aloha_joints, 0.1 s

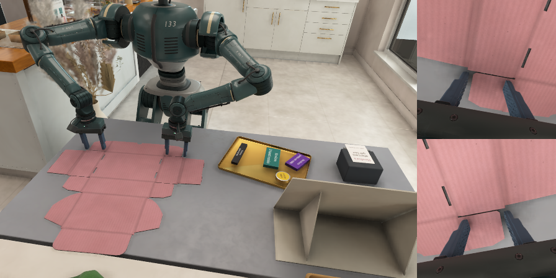R joints 89 42 -124 108 -101 54 -120, 395 -182 15, 0 7 -100, 15 -99 -7, 60. L joints 73 45 -107 117 -115 67 -93, 346 147 15, 1 -7 -100, 15 -99 7, 60. Torso joints 408. Base. Camera 1240 472 720, -81 -18 -56, -23 97 3
[1.272, 0.779, -1.866, 2.045, -2.008, 1.167, -1.616, 0.55, 1.552, 0.735, -2.166, 1.882, -1.765, 0.938, -2.094, 0.55, 0.408, 0.000, 0.000, 0.000]

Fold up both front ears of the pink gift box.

[1.264, 0.774, -1.866, 2.034, -2.006, 1.151, -1.622, 0.55, 1.544, 0.732, -2.164, 1.876, -1.761, 0.928, -2.098, 0.55, 0.406, 0.000, 0.000, 0.000]
